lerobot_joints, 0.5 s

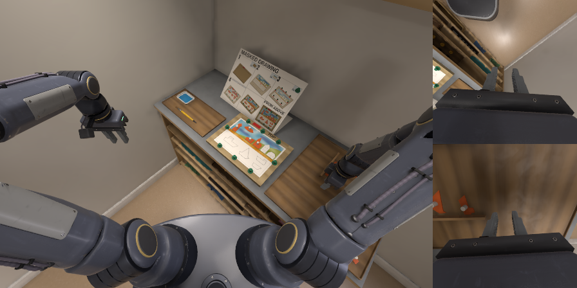R joints 27 29 -22 112 -8 27 -85, 316 -459 69, 0 0 -100, -73 68 0, 29. L joints 21 9 11 103 -24 66 0, 397 336 272, 0 0 -100, -1 100 0, 30. Torso joints 566. Base. Head 0 56. Camera 43 0 768, 56 0 -83, 0 -100 0
{"right_j1.pos": 26.9, "right_j2.pos": 28.5, "right_j3.pos": -22.0, "right_j4.pos": 112.3, "right_j5.pos": -8.0, "right_j6.pos": 26.8, "right_j7.pos": -85.4, "right_grip.pos": 26, "left_j1.pos": 21.0, "left_j2.pos": 9.3, "left_j3.pos": 11.4, "left_j4.pos": 103.4, "left_j5.pos": -24.0, "left_j6.pos": 66.0, "left_j7.pos": 0.1, "left_grip.pos": 27, "t1.pos": 565.9, "forward.pos": 0.0, "left.pos": 0.0, "turn_left.pos": 0.0, "pan.pos": 0.0, "tilt.pos": 55.9}

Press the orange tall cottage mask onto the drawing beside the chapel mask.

{"right_j1.pos": 49.0, "right_j2.pos": 26.9, "right_j3.pos": -18.9, "right_j4.pos": 106.5, "right_j5.pos": 0.0, "right_j6.pos": 29.7, "right_j7.pos": -99.2, "right_grip.pos": 26, "left_j1.pos": 21.0, "left_j2.pos": 9.3, "left_j3.pos": 11.4, "left_j4.pos": 103.3, "left_j5.pos": -24.0, "left_j6.pos": 66.1, "left_j7.pos": 0.1, "left_grip.pos": 27, "t1.pos": 565.6, "forward.pos": -0.1, "left.pos": -0.1, "turn_left.pos": 0.0, "pan.pos": 0.1, "tilt.pos": 55.9}
